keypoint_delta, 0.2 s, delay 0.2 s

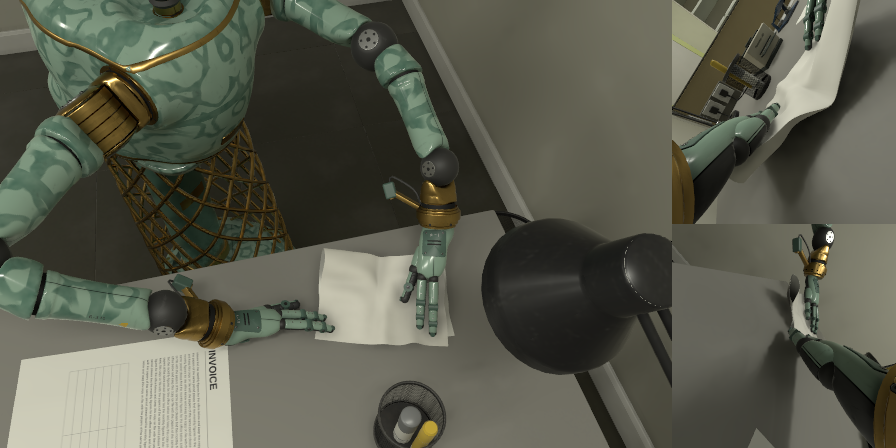R -90 780 293, 19 98 -7, 97 -17 20, 25, tips 46 87 63, 23 121 81, 4 129 85. L 152 772 386, 13 99 -9, 13 8 99, 25, tips 47 -87 62, 23 -121 81, 4 -130 84. Camera 1505, 0 84 55, 100 0 0

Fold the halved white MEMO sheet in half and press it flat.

R512487499500500500487504497t500500500i500499501m502487512 L500505499500500497501501506t500500501i499501500m500503504
